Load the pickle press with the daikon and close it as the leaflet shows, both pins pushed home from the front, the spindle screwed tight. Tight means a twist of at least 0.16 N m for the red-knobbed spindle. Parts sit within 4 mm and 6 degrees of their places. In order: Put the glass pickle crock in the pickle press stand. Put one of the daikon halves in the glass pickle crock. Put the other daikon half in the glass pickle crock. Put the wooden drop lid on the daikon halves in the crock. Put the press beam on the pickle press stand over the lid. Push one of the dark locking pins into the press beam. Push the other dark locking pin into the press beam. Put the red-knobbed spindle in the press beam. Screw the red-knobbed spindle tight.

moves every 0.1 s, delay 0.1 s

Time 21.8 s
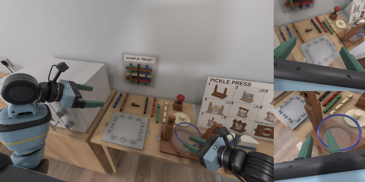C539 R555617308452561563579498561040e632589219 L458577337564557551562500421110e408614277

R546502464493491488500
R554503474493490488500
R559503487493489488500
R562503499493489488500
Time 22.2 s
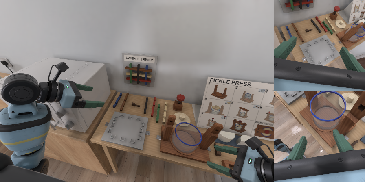C539 R576617295456575551568491572066e642562206 L458577337564557551562500421110e408614277

R562504507492489489500
R562505511492488489500
R561506515493488489500
R559508520493488489500
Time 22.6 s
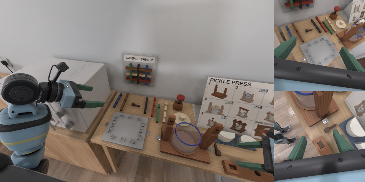C539 R603618298462586535552489584066e643557204 L458577337564557551562500421110e408614277

R556512526492488490500e494530539
R554515531492488490500e491528549
R548515533492488491500
R541516532492489492500
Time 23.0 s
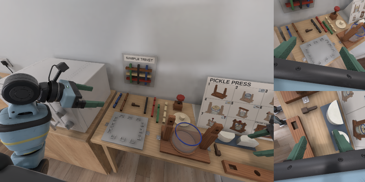C539 R627624310469593518534493594066e641568220 L458577337564558551562500421110e408614277

R534513529493491492500
R526511523495493494500
R517507514497495496500
R507503506
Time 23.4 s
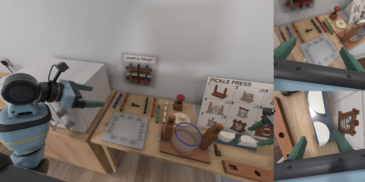C539 R640629321474596506521500598066e633573242 L458577337564558551562500421110e408614277

hold
hold
hold
R498509501500500498500
